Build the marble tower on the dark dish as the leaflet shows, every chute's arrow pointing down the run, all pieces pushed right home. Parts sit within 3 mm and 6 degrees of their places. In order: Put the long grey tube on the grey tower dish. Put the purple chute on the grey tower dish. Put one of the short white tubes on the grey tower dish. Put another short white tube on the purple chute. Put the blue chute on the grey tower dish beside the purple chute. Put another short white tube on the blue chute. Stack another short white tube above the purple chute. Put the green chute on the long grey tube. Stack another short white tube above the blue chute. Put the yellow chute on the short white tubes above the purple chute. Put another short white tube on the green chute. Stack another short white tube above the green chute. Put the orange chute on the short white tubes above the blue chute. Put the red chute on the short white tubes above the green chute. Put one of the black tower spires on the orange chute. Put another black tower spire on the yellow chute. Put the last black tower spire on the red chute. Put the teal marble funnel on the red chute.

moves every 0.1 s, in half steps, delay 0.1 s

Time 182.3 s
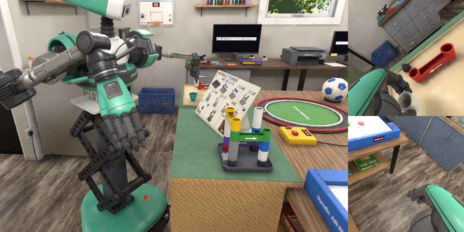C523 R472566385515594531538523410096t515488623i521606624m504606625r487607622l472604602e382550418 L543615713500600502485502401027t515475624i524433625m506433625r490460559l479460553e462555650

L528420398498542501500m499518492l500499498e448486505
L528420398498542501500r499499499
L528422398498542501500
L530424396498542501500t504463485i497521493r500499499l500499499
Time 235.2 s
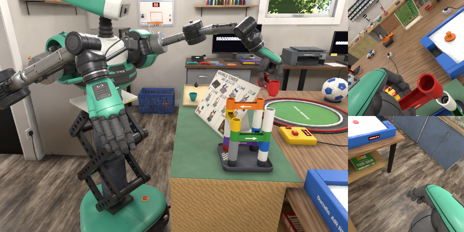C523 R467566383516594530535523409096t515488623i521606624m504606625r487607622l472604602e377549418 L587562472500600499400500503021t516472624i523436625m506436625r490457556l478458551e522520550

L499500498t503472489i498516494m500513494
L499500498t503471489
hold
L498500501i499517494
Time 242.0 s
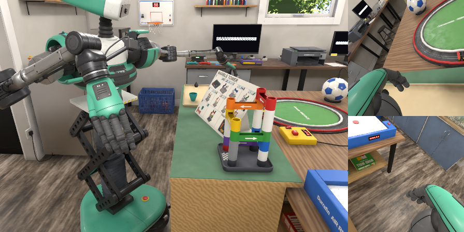C523 R467566383516594530535523409096t515488623i521606624m504606625r487607622l472604602e377549418 L595606667500600502414501448063t515493624i524415626m507414625r490460566l478461560e490558640

hold
hold
B499501500
B496506500
B492512500
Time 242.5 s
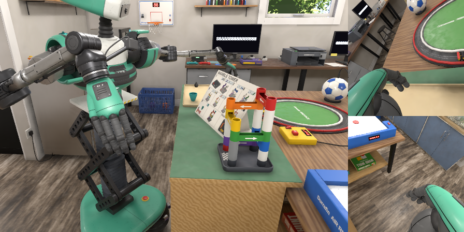C523 R467566383516594531535524409096t515488623i521606624m504606625r487607622l472604602e377549420 L595606667500600502414501448063t515493624i524415626m507414625r490460566l478461560e490558641

B488518500
B483524501
B480529501
B477532500
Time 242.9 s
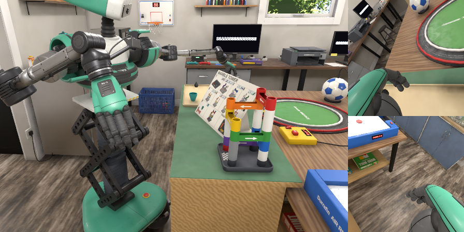C523 R468566394516594531535524409096t515488623i521606624m504606625r487607622l472604602e378549432 L596606678500600502415501448063t515493624i524415626m507414625r490460566l478461560e491558653

B475535500
B474538501
B474539501
B473538500
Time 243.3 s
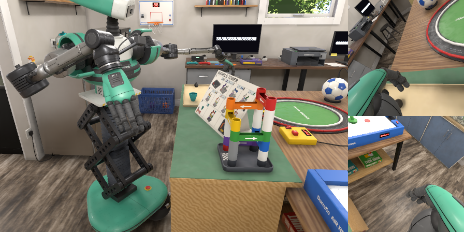C523 R470566414516594531536523410096t515488623i521606624m504606625r487607622l472604602e380549451 L597606698500600502415501448063t515493624i524415626m507414625r490460566l478461560e493558673

B474537500
B476535501
B479531501
B482526500
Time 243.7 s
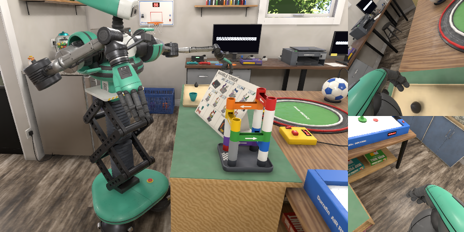C523 R471566433516594530536523409096t515488623i521606624m504606625r487607622l472604602e381549469 L599606717500600501415501448063t515493624i524415626m507414625r490460566l478461560e494558691

B485521500
B489516501
B493510500
hold
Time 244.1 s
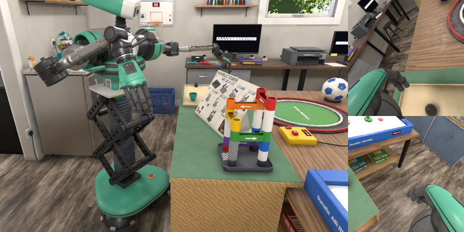C523 R472565444516594530536523410096t515488623i521606624m504606625r487607622l472604602e382549478 L599606728500600501415501448063t515493624i524415626m507414625r490460566l478461560e494558700

hold
hold
hold
hold
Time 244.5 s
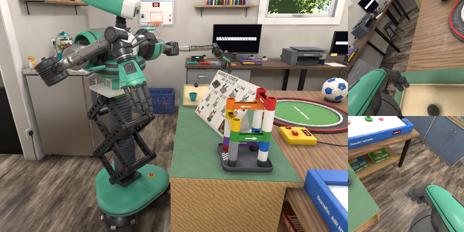C523 R472566443516594531536524410096t515488623i521606624m504606625r487607622l472604602e382549478 L599606727500600502415501448063t515493624i524415626m507414625r490460566l478461560e494558700

L501518502
L500538500
L501558497
L501572497
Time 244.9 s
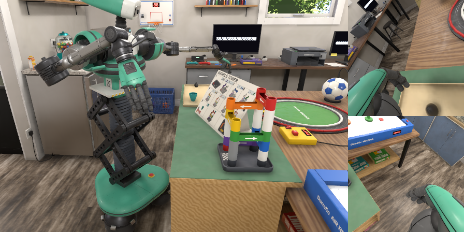C523 R472566444516594531536523410096t515488623i521606624m504606625r487607622l472604602e382549478 L600612728500600502415501448063t515493624i524415626m507414625r490460566l478461560e495558700

L502564499499502498500
L500546500
L500522500
hold
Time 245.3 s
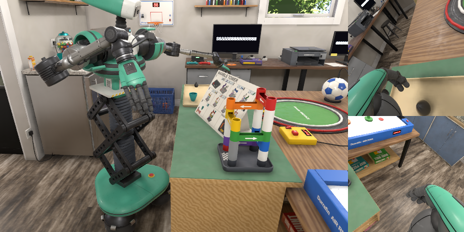C523 R472566444516594531536523410096t515488623i521606624m504606625r487607622l472604602e382549478 L600624727500600501414501449063t515493624i524415626m507414625r490460566l478461560e497559699

hold
hold
hold
L499522498t500493500i500505500m500505500e502508496
L499544498t500488500i500511500m500511500e509512492
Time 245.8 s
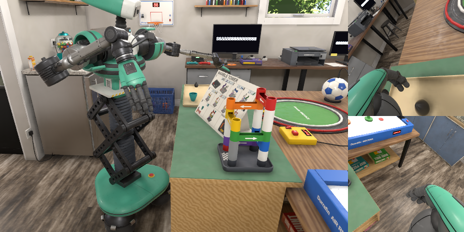C523 R472566444516594531536523410096t515488623i521606624m504606625r487607622l472604602e382549478 L600626727501600501414501449061t515492624i524415626m507415625r490460566l478461560e497560698

L500546500500498500500t500487500i500512500m500512500e512510490
L501534504t500489500i500512500m500512500e506528487
L502530499t500491500i500512500m500512500e500558478
L501534494t500491500i500506500m500507500e499556477
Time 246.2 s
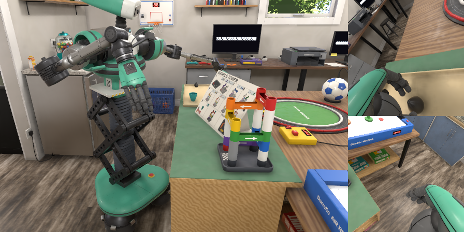C523 R472566444516594531536523410096t515488623i521606624m504606625r487607622l472604602e382549478 L600634728500600501415501448031t515477624i524431626m507430625r490460566l478461560e498567695

L501528494t500496500i500505500m500505500e503540479
L500518500t501501500m499500500
L498516501t502494499i499505499m500503500r500500499l501499499
Lm500503499r500500498l501499498
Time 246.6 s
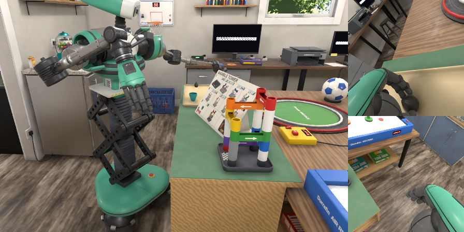C523 R472566443516594531536523410096t515488623i521606624m504606625r487607622l472604602e382549478 L600637727501600501415501448029t514477624i524434626m506433625r490460566l479461560e499571692

Lt502491498
Lt502490498r500500498l500500498
Lt502488498m500504499r500499498
L498502501
L498484501t502487497i499506498m500506498l500500499
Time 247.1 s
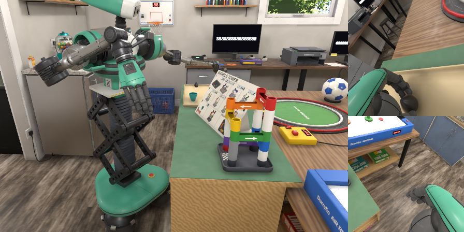C523 R472566443516594531536523410096t515488623i521606624m504606625r487607622l472604602e382549478 L600638727501600501415501448029t515477624i524434626m506432625r490459563l479461557e499572692

L498462494500502500500t502486497i499507498m500507498r500500499
L495436470500506500500t501485497i499508498l500499499
L489420443500510500500t501484496m500508498r500500499e462496523
L485414419500514500500t501483496i499509498r500500499l501500499e462502518
